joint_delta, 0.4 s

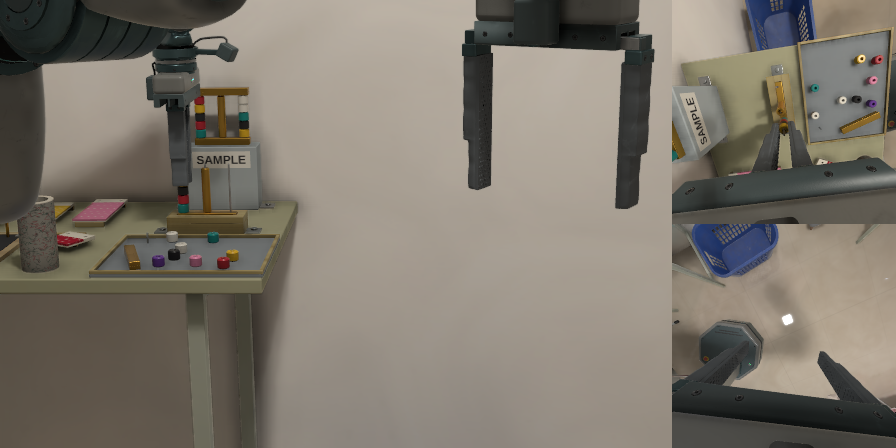R joints -3 108 4 130 -75 80 -140, 389 -460 1037, 0 0 -100, 0 -100 0, 128. L joints 84 37 -88 63 86 -86 -31, 749 351 890, 0 0 -100, -84 -54 0, 16. Torso joints 702. Camera -477 -885 1244, 77 59 -25, 60 -80 -2

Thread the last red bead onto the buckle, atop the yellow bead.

R501500499500500500500500 L499500500501499501501515
